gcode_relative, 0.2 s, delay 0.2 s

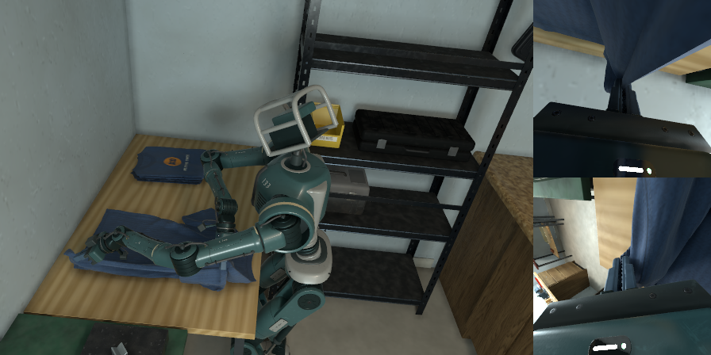R 242 160 906, -4 61 -79, 29 -75 -60, 3. L 753 165 883, 82 1 -57, -1 100 0, 3. Base. Camera 140 1253 2025, -1 -83 -55, -99 -5 9

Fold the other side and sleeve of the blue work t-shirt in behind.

T1 G91 G1 X0.4 Y7.0 Z-3.9 A1.7 B-5.9 C5.7 S1.3
T2 G91 G1 X0.6 Y4.2 Z-1.4 A0.0 B0.0 C0.0 S3.1
